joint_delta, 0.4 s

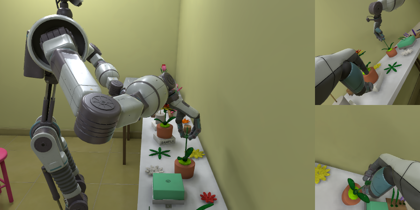R joints 32 70 -35 130 30 -91 83, 529 -400 201, 0 -4 -100, 81 -58 2, 14, tips 22 38 154, 34 71 155, 8 75 155. L joints 67 63 -104 132 -35 -26 92, 442 40 134, 34 -43 -84, -52 66 -54, 16, tips 21 -33 153, 23 -83 155, 9 -54 93. Torso joints 556. Camera 31 -1378 692, 32 89 -31, 95 -32 4

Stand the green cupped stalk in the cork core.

R492497496495489508503486t499508498i500499499m500494498 L500500500500500500500499t500499500i500500500m500500500
